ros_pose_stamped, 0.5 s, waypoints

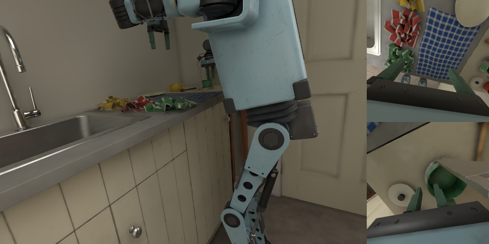R 358 -491 989, -1 0 -100, 98 -21 -1, 30. L 429 -56 1185, 0 0 -100, 0 -100 0, 110. Base. Camera -163 771 1064, 51 -82 -26, -86 -50 -12
right_pose: {position: {x: 0.3583, y: -0.4910, z: 0.9885}, orientation: {x: -0.777, y: -0.629, z: 0.001, w: 0.003}}
right_gripper: {position: 0.0300}
left_pose: {position: {x: 0.4285, y: -0.0560, z: 1.1845}, orientation: {x: 1.000, y: 0.000, z: 0.001, w: 0.001}}
left_gripper: {position: 0.1100}
base: {forward: 0.0000, left: 0.0000, turn_left: 0.000}

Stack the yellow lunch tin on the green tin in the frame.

right_pose: {position: {x: 0.3710, y: -0.4920, z: 1.1143}, orientation: {x: -0.778, y: -0.629, z: 0.002, w: 0.004}}
left_pose: {position: {x: 0.4286, y: -0.0560, z: 1.1844}, orientation: {x: 1.000, y: 0.000, z: 0.001, w: 0.000}}
base: {forward: 0.0001, left: 0.0000, turn_left: 0.000}
